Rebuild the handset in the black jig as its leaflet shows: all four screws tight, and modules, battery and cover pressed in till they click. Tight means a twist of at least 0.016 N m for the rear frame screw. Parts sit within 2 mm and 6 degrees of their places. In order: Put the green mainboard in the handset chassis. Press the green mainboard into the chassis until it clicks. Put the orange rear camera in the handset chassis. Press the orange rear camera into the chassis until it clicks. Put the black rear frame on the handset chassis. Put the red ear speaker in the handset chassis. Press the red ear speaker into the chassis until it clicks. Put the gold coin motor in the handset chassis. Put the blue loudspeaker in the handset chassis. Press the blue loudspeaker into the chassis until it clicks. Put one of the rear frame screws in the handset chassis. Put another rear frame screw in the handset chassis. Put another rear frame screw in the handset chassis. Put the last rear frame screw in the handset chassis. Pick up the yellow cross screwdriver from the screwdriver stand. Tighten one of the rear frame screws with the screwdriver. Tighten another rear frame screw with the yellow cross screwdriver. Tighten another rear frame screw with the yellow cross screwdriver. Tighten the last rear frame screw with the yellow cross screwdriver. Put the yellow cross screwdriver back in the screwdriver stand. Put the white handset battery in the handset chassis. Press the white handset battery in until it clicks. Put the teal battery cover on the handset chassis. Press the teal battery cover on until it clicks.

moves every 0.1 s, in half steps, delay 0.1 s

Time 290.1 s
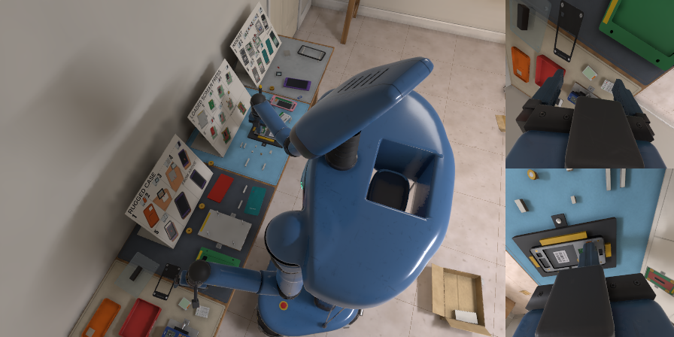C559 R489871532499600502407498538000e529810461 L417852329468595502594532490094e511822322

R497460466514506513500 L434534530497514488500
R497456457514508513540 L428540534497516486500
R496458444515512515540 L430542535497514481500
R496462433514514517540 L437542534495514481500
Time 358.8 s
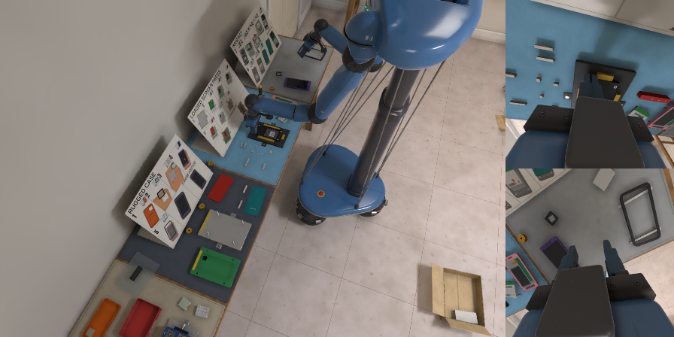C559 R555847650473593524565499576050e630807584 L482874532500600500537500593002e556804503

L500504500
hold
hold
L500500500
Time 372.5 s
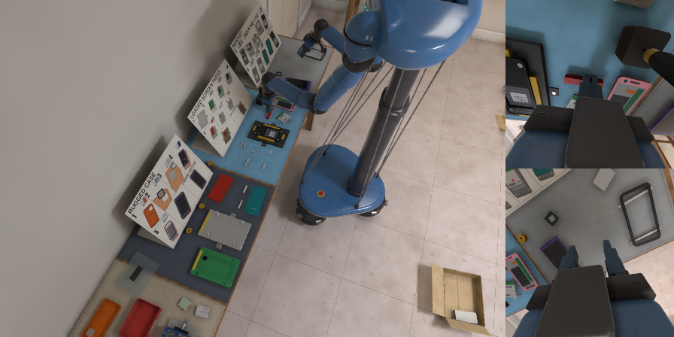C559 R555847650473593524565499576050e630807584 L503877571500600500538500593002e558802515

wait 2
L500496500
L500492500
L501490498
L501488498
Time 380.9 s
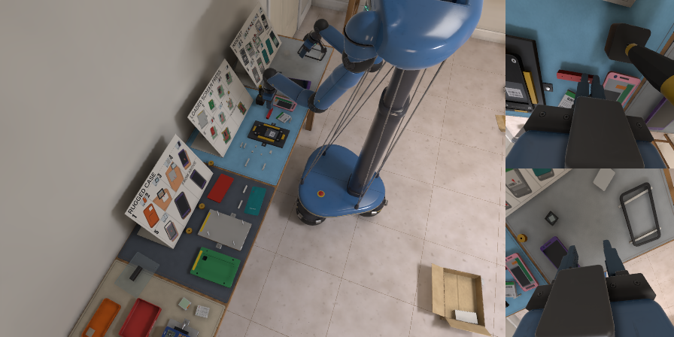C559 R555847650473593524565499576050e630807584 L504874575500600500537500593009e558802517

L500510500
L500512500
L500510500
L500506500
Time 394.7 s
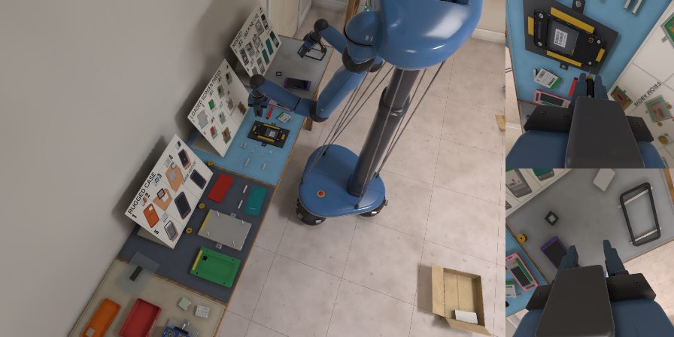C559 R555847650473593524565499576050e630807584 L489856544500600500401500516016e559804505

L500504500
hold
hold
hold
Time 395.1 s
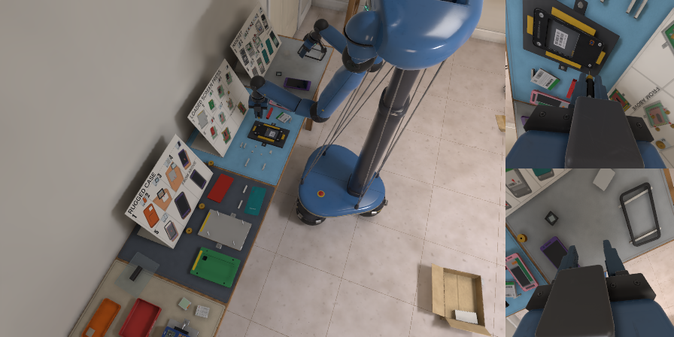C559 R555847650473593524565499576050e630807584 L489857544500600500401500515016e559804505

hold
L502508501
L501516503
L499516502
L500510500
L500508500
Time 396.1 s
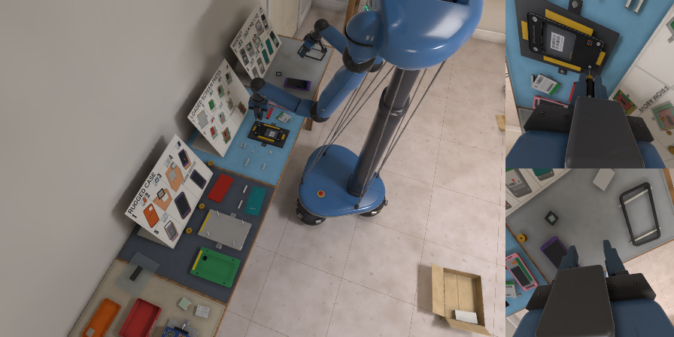C559 R556847650473593524565499576050e630807584 L489860545500600499408500538016e559804505

L498506499501608498500
L499506502500610500500
L499506502500610500500
L500506500502610501500
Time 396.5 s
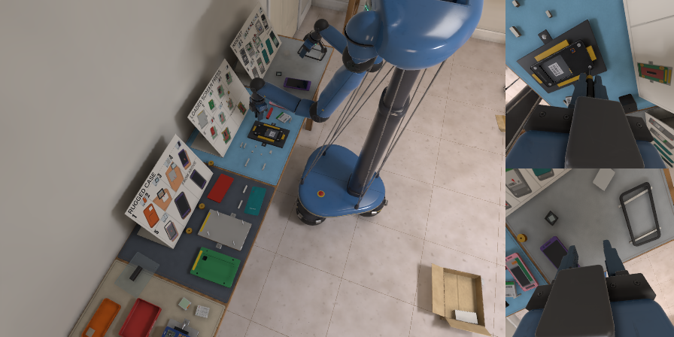C559 R556847650473593524565499576050e630807584 L489860545500600499465501593016e558804505

L500506500502610501500
L499506502500610500500
L499506502500610500500
L497506501501610498500
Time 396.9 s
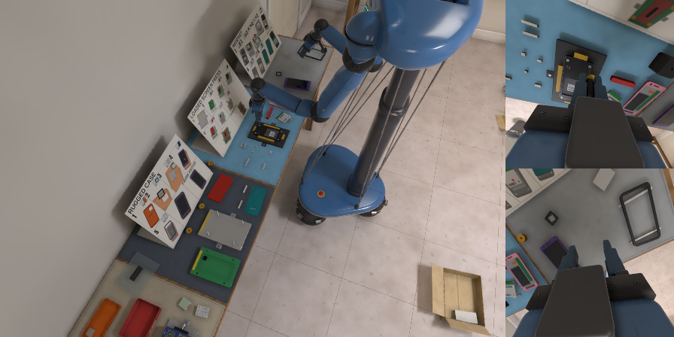C559 R556847650473593524565499576050e630807584 L489860545500600499545501589016e558804505

L497506501501610498500
L499506502502610501500
L499506502502610501500
L499506502502610501500
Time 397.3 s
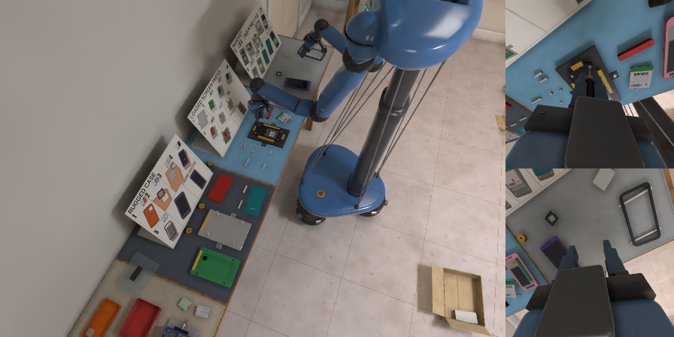C559 R556847650473593524565499576050e630807584 L489860545501600499593500537016e558804505

L501506503502608501500
L502506501502610501500
L501506503500610500500
L499506502501610498500
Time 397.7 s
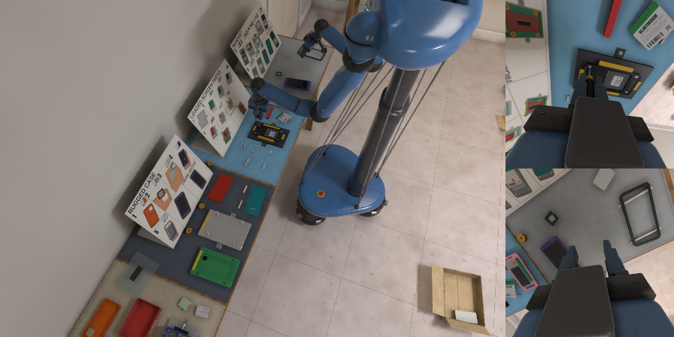C559 R555847650473593524565499576050e630807584 L489860545500600499590500457016e559804505

L499506502501602498500
L500506500503564499500
L502506501502524501500
hold
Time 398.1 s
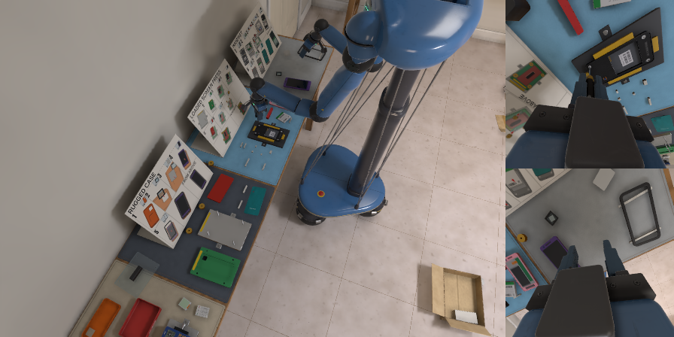C559 R555847650473593524565499576050e630807584 L489860545500600500542499409016e558804505

hold
L502498501
L499492502501492498500
L499492502500450500500
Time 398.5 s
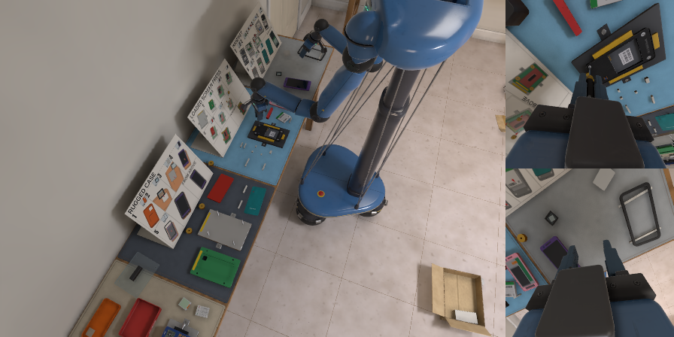C559 R555847650473593524565499576050e630807584 L490860545500600500542500409016e559804505

L499496502500406500500
L500498500500386500500
L500498500500382500500
L501500498500382500500
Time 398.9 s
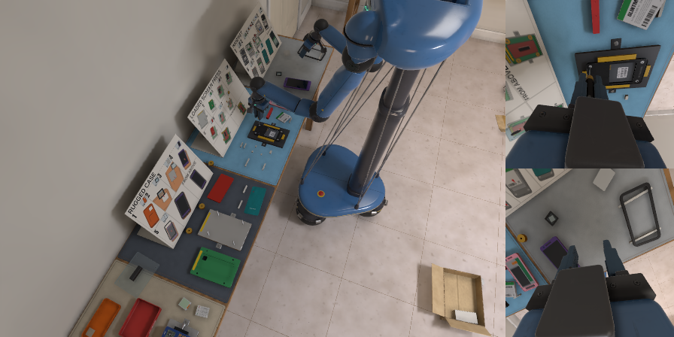C559 R555847650473593524565499576050e630807584 L489859545500600500591500457016e558804505

L501500498500382500500
L498500499500382500500
L498500499500384500500
L500498500500382500500
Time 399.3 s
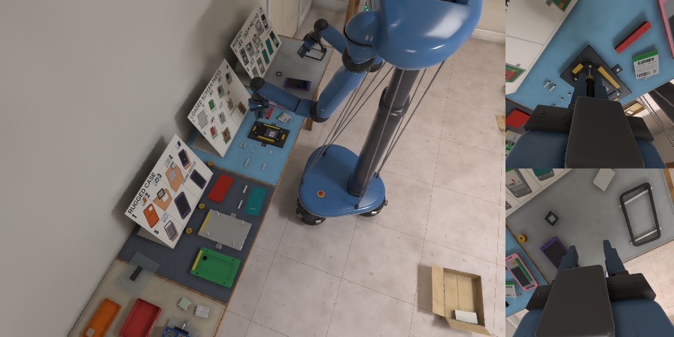C559 R555847650473593524565499576050e630807584 L489859545500600500590500544016e558804505

L500498500500382500500
L501500498500382500500
L501500498500382500500
L500500500500382500500
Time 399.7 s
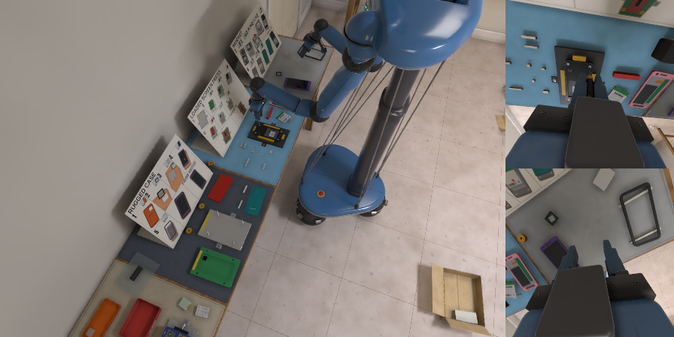C559 R555847650473593524565499576050e630807584 L489859545500600500521500598016e558804505

L500498500500382500500
L500498500500382500500
L502500501500382500500
L502500501500382500500
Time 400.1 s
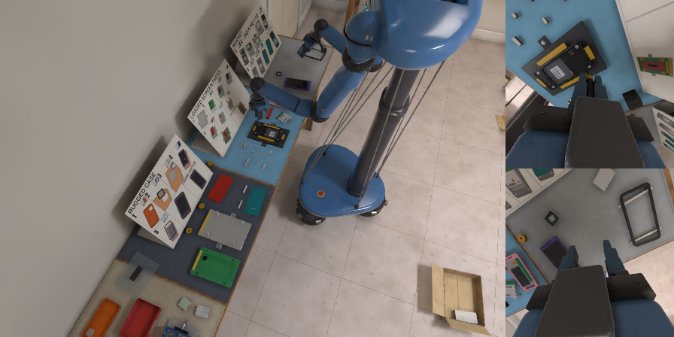C559 R555847650473593524565499576050e630807584 L489859545500600500437500577016e558804505

L501500498500382500500
L501500498500384500500
L500500500500382500500
L502498501499382502500
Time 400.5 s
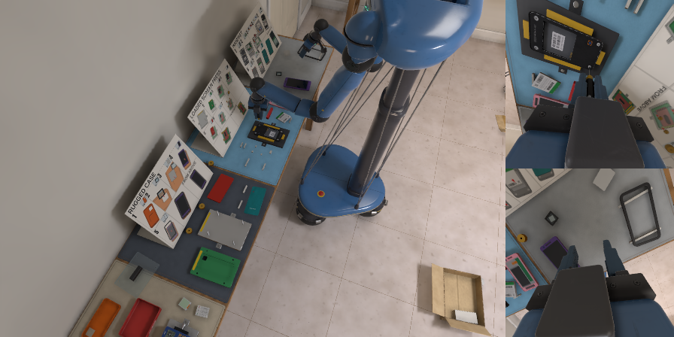C559 R555847650473593524565499576050e630807584 L489859544500600500400500499016e558804505

L502500501499390502500
L502508501500432500500
L500512500500484500500
L498508499500546500500
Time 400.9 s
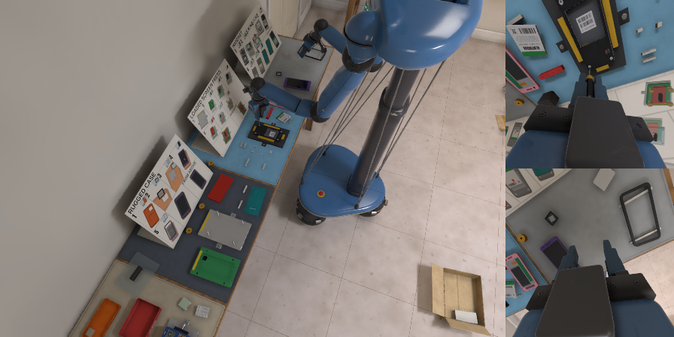C559 R555847650473593524565499576050e630807584 L490860545500600500420500440016e559804505

L498506499500594500500
L498506499500616500500
L498506499500620500500
L498506499500620500500
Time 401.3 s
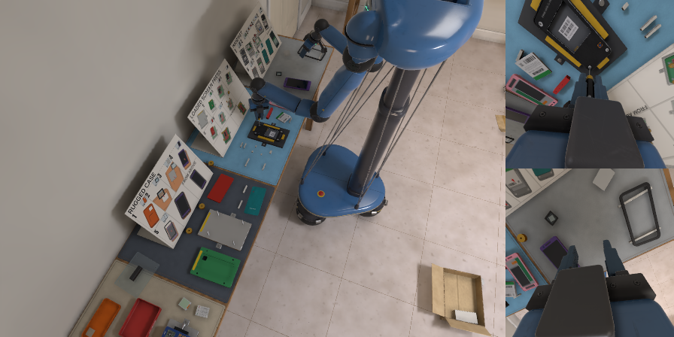C559 R556847650473593524565499576050e630807584 L490860545500600500400500493016e558804505

L498506499500620500500
L498506499500620500500
L498506499500620500500
L498506499500620500500
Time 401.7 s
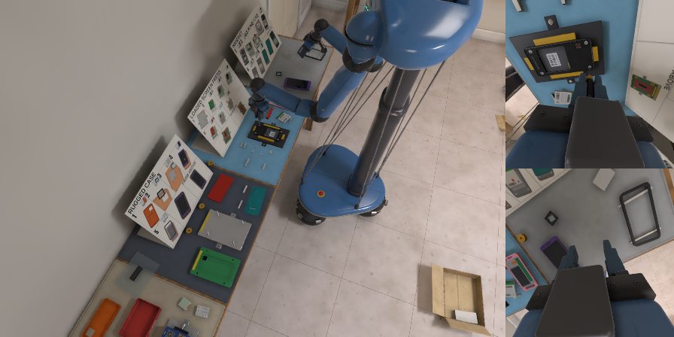C559 R556847650473593524565499576050e630807584 L489860545501600500433501574016e558804505

L498506499502620501500
L498506499502620501500
L497506501499620502500
L497506501499620502500
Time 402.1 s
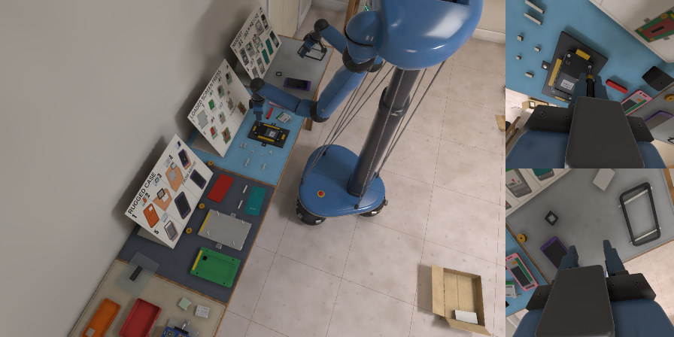C559 R556847650473593524565499576050e630807584 L489860545501600500526500596016e558804505

L497506501500620500500
L498506499502620501500
L498506499502620501500
L498506499502620501500
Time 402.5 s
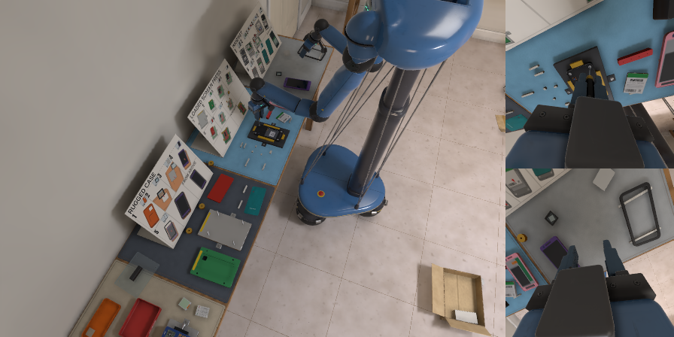C559 R555847650473593524565499576050e630807584 L489860545501600500592499539016e558804505

L499506502499620502500
L501506503499620502500
L499506502500620500500
L500506500503622499500
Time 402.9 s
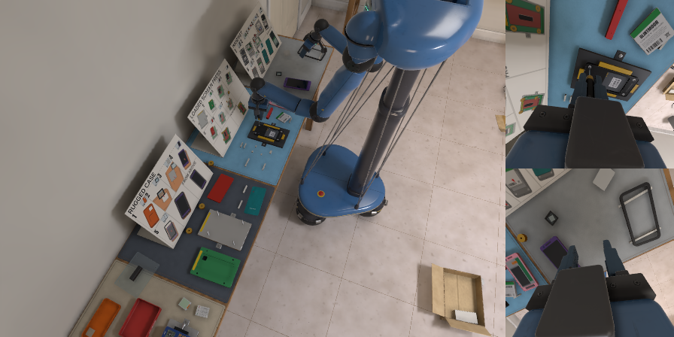C559 R556847650473593524565499576050e630807584 L489860545500600499588500453016e558804505

L500506500503614499500
L500506500502570501500
L500506500500526500500
L500506500500506500500
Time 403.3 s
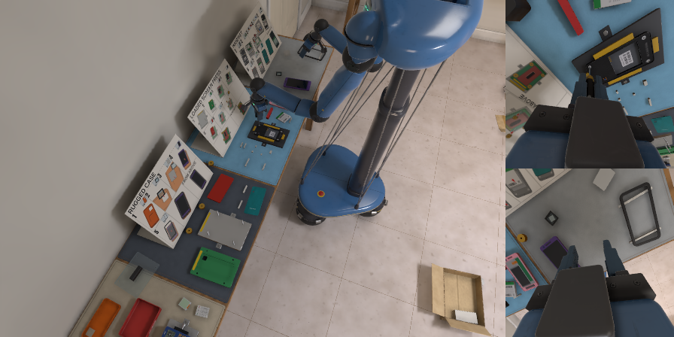C559 R555847650473593524565499576050e630807584 L489860545500600500542500409016e558804505

hold
hold
L500498500
L500492500500494500500
L499492502500452500500
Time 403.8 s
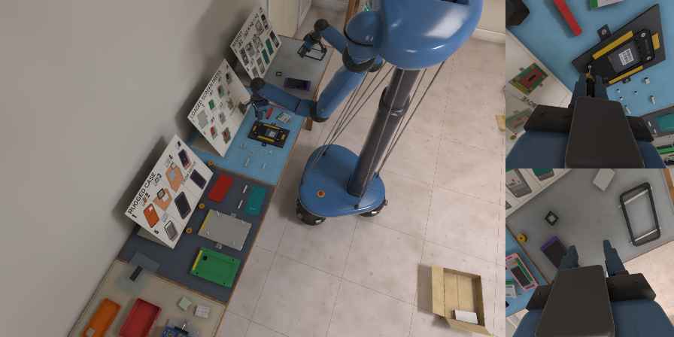C559 R555847650473593524565499576050e630807584 L489860545500600500542500409016e558804505

L499496502500406500500
L500498500500386500500
L501498498500382500500
L501500498500382500500
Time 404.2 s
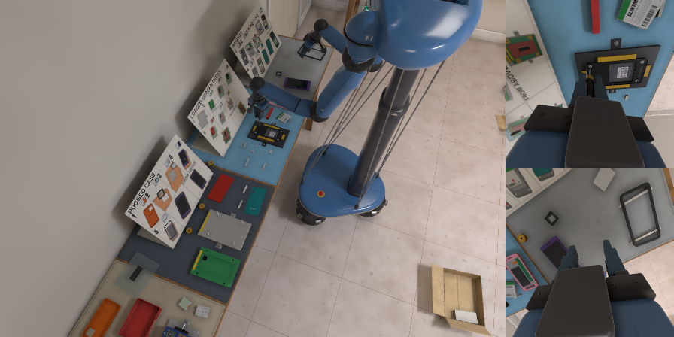C559 R555847650473593524565499576050e630807584 L489859545500600500590500457016e558804505

L500500500500382500500
L500500500500382500500
L500500500500382500500
L500500500500382500500
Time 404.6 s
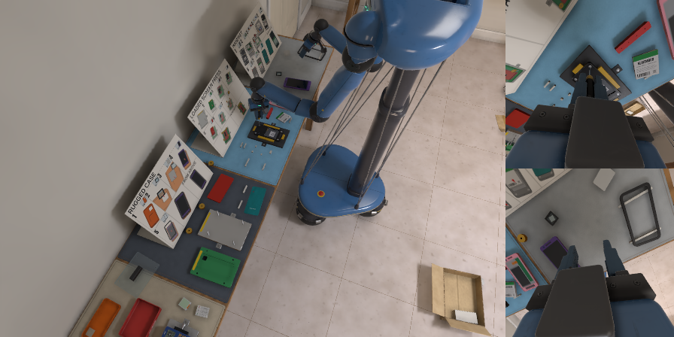C559 R555847650473593524565499576050e630807584 L489859545500600500590500544016e559804505

L500498500500384500500
L500498500500384500500
L501500498500382500500
L501500498500382500500
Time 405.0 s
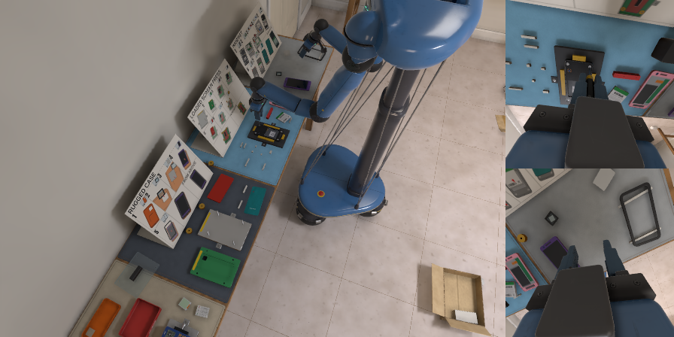C559 R555847650473593524565499576050e630807584 L489859545500600500532500595016e558804505

L500500500500382500500
L500500500500382500500
L500500500500382500500
L500498500500382500500
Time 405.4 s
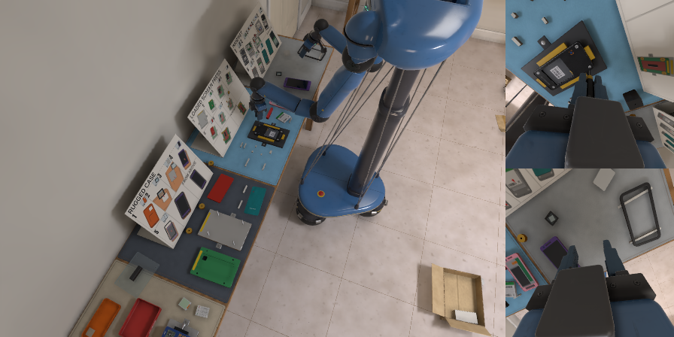C559 R555847650473593524565499576050e630807584 L489859545500600500437500578016e558804505

L500498500500382500500
L500500500500382500500
L501500498500382500500
L500498500500382500500
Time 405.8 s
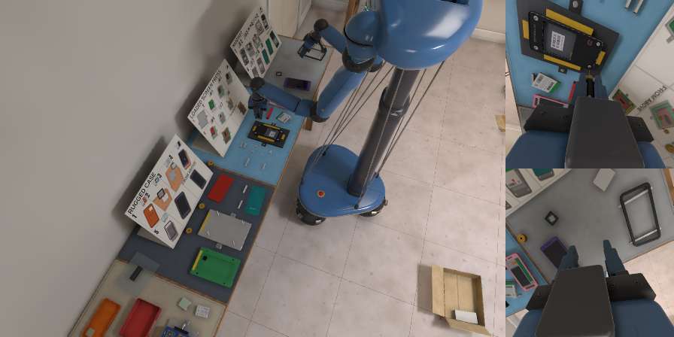C559 R555847650473593524565499576050e630807584 L489859545500600500400500499016e558804505

L502500501500390500500
L502508501499432502500
L503514499499484502500
L500508500500546500500
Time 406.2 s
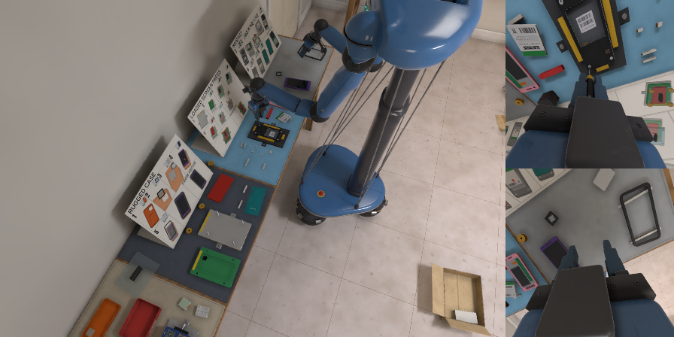C559 R555847650473593524565499576050e630807584 L489860545500600500420500440016e559804505

L500506500500594500500
L501506498500616500500
L499506497500620500500
L498506499499620497500
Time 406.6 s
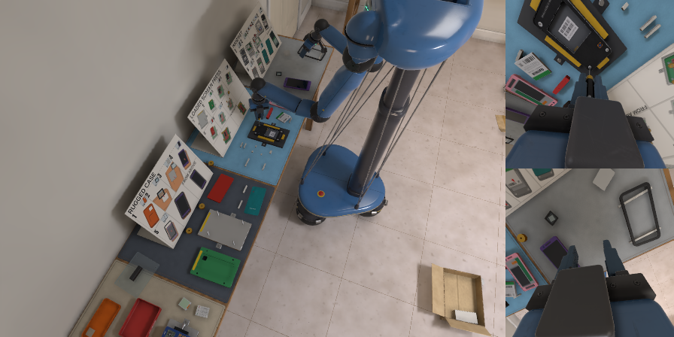C559 R556847650473593524565499576050e630807584 L490860545499600500400499493016e559804505

L498506499498620499500
L498506499500620500500
L498506499500620500500
L498506499500620500500
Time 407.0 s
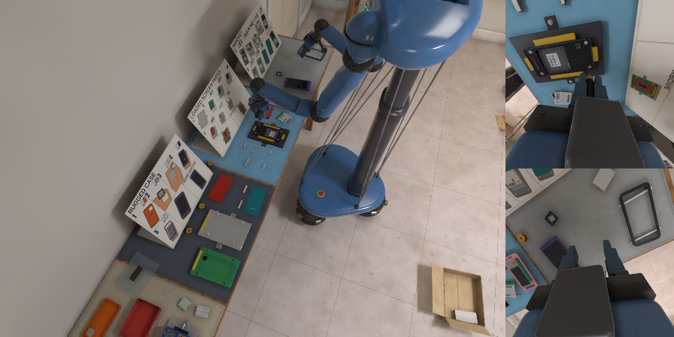C559 R556847650473593524565499576050e630807584 L489860545501600500441500581016e558804505

L497506501500620500500
L497506501500620500500
L498506499502620501500
L498506499502620501500
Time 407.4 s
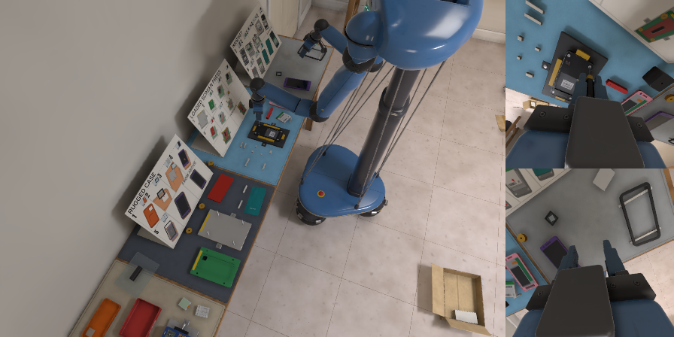C559 R556847650473593524565499576050e630807584 L489860545501600499527500596016e558804505

L500506500501620503500
L499506502499620502500
L499506502500620500500
L499506502500620500500
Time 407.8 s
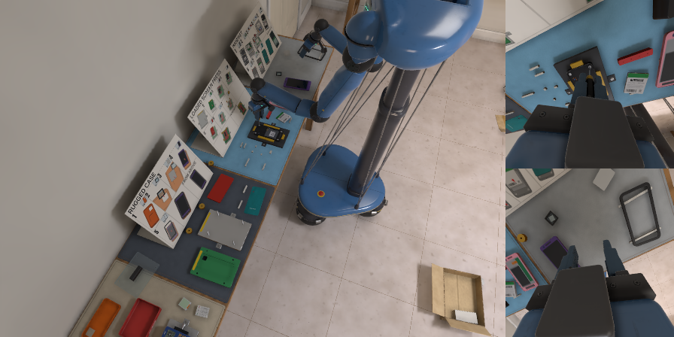C559 R556847650473593524565499576050e630807584 L489860545500600499592500539016e558804505

L500506500502620501500
L500506500502620501500
L499506502500620500500
L500506500500620500500
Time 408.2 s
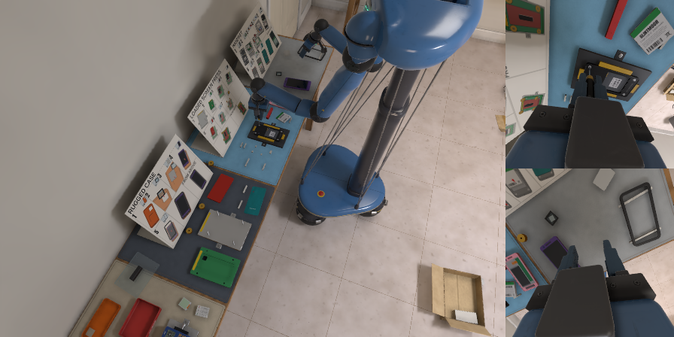C559 R555847650473593524565499576050e630807584 L489860545500600500588500453016e558804505

L499506502501614498500
L502506501500570500500
L500506500502526501500
hold
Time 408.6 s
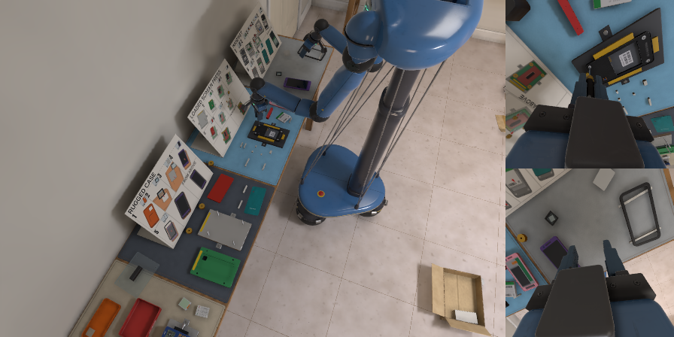C559 R555847650473593524565499576050e630807584 L489860545500600499542499409016e559804505

L500506500
hold
L500498500
L500492500500492500500
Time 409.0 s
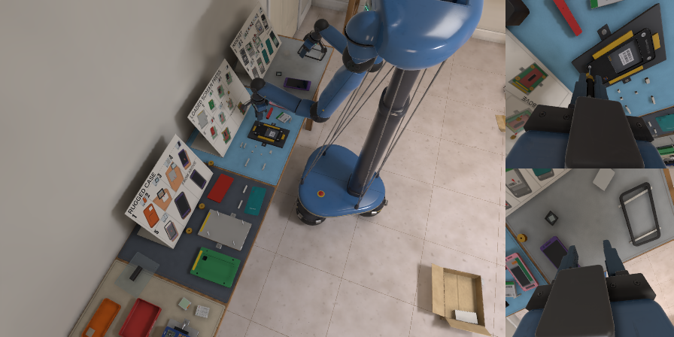C559 R555847650473593524565499576050e630807584 L489860545500600500541500409016e559804505

L500492500500450500500
L499496502500406500500
L502498501500388500500
L500498500500384500500
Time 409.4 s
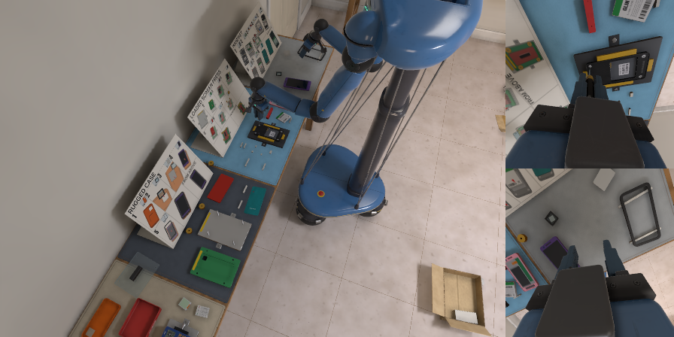C559 R555847650473593524565499576050e630807584 L489859545500600500579500438016e559804505

L500500500500382500500
L500500500500382500500
L500500500500382500500
L500500500500382500500
